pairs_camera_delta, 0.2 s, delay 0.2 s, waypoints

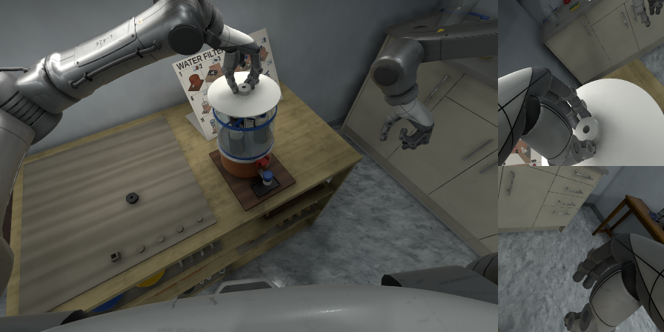R 419 -75 611, 0 57 82, 91 34 -24, 42, tips 14 22 134, 26 79 135, 7 80 135, -11 44 71. L -14 -203 537, 2 57 82, -80 50 -33, 24, tips 15 -28 134, 26 -70 135, 7 -67 135, -11 -47 60. Base. Head -6 55. Camera 668, 0 -56 -83

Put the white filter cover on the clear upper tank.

R: position x=+0 y=+0 z=+0 rotation rx=+0.0 ry=+0.1 rz=-0.5 grip=+1 thumb thumb_x=+0 thumb_y=+0 thumb_z=+0 middle middle_x=+0 middle_y=+0 middle_z=+0 ring ring_x=+0 ring_y=+0 ring_z=+0 | L: position x=+2 y=+1 z=+1 rotation rx=+0.9 ry=-0.1 rz=+0.0 grip=-15 thumb thumb_x=-1 thumb_y=-29 thumb_z=-10 index index_x=-3 index_y=+18 index_z=-6 middle middle_x=-1 middle_y=+11 middle_z=-4 ring ring_x=+1 ring_y=+0 ring_z=+0 | base forward=+0 left=+0 turn_left=+0.0 | head pan=+0.0 tilt=-0.1
